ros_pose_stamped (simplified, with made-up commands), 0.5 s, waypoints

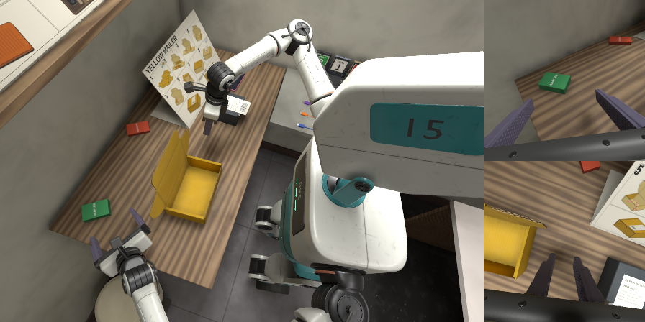R 455 -269 142, 17 1 -98, 4 -100 0, 36. L 671 129 73, 66 -50 -55, -60 -80 1, 124. Base. Camera 309 239 874, 0 -47 -88, -98 -16 9
right_pose: {position: {x: 0.4548, y: -0.2688, z: 0.1425}, orientation: {x: -0.996, y: -0.019, z: -0.087, w: 0.001}}
right_gripper: {position: 0.0364}
left_pose: {position: {x: 0.6705, y: 0.1295, z: 0.0732}, orientation: {x: 0.836, y: -0.278, z: 0.448, w: 0.152}}
left_gripper: {position: 0.1240}
base: {forward: 0.0000, left: 0.0000, turn_left: 0.000}

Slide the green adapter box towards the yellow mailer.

right_pose: {position: {x: 0.4549, y: -0.2689, z: 0.1423}, orientation: {x: -0.996, y: -0.019, z: -0.086, w: 0.001}}
left_pose: {position: {x: 0.7735, y: 0.0846, z: 0.0653}, orientation: {x: 0.815, y: -0.268, z: 0.489, w: 0.160}}
left_gripper: {position: 0.1234}
base: {forward: -0.0002, left: -0.0001, turn_left: 0.000}
